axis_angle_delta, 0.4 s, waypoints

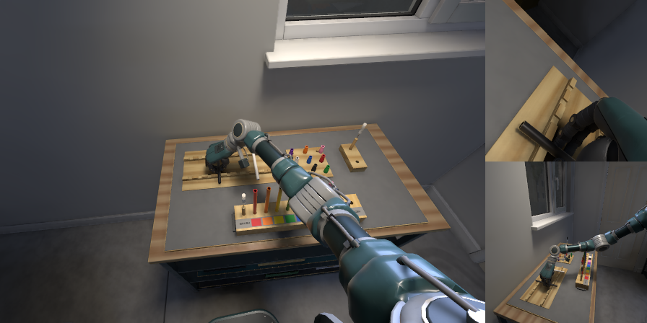R 631 -10 36, 12 -1 -99, 6 100 0, 6, tips 15 36 124, 24 57 126, 6 57 125, -10 40 62, -21 39 56. Base. Head -10 52. Camera 129 -16 716, 60 -11 -79, -17 -98 0

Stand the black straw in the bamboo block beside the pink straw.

position: -0.1 -0.1 1.6; rotation: 0.16 -0.18 0.97 0.7; gripper: 0.0; thumb: 0.1 1.2 -0.4; index: -0.1 -0.7 -0.2; middle: -0.1 -0.7 -0.3; ring: 0.0 0.1 -0.5; little: 0.0 0.1 -0.4
base: 0.0 0.0 0.0
head: 0.5 0.0
